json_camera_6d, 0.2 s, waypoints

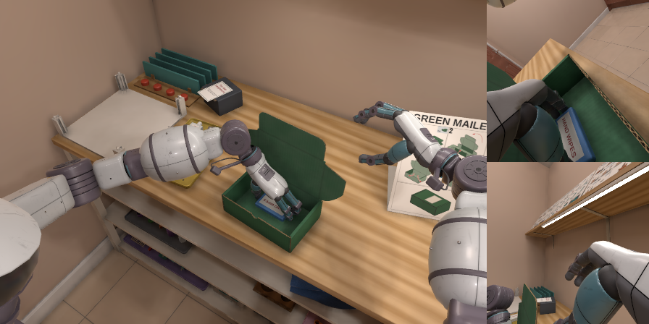R 287 -56 936, -66 9 74, -5 -100 7, 74, tips 21 11 153, 30 105 155, 6 105 155. L 91 126 1187, 17 58 79, -77 -42 47, 102, tips 21 2 153, 30 -120 155, 5 -120 154. Base. Camera 1770, -4 -69 -72
{"right": {"position": [0.287, -0.056, 0.936], "rotation": [-0.745, -0.009, -0.667, -0.052, -0.996, 0.072], "gripper": 0.074, "thumb": [0.021, 0.011, 0.153], "index": [0.030, 0.105, 0.155], "middle": [0.006, 0.105, 0.155]}, "left": {"position": [0.091, 0.126, 1.187], "rotation": [-0.614, 0.692, -0.381, -0.772, -0.425, 0.472], "gripper": 0.102, "thumb": [0.021, 0.002, 0.153], "index": [0.030, -0.120, 0.155], "middle": [0.005, -0.120, 0.154]}, "base": [0.000, 0.000, 0.000]}

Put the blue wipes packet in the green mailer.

{"right": {"position": [0.287, -0.057, 0.936], "rotation": [-0.745, -0.009, -0.667, -0.052, -0.996, 0.072], "gripper": 0.074, "thumb": [0.021, 0.011, 0.153], "index": [0.030, 0.106, 0.155], "middle": [0.006, 0.105, 0.155]}, "left": {"position": [0.090, 0.127, 1.188], "rotation": [-0.614, 0.691, -0.382, -0.773, -0.430, 0.466], "gripper": 0.107, "thumb": [0.021, 0.006, 0.153], "index": [0.030, -0.124, 0.155], "middle": [0.005, -0.123, 0.154]}, "base": [0.000, 0.000, 0.000]}
